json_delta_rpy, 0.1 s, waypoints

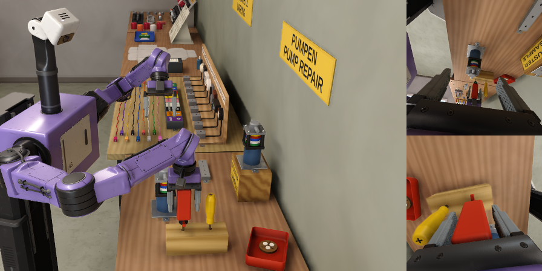R 523 -103 158, 1 -1 -100, -94 -33 0, 70. L 328 278 286, 19 -53 -83, 94 33 0, 93. Base. Camera 810 -1220 938, -19 89 -43, 97 22 4

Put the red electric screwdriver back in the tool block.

{"right": {"position": {"x": -0.2, "y": -0.2, "z": 0.1}, "rotation": {"roll": 0.5, "pitch": 0.3, "yaw": -0.1}}, "left": {"position": {"x": 0.3, "y": -0.7, "z": -0.6}, "rotation": {"roll": 0.4, "pitch": 0.5, "yaw": 0.3}}}
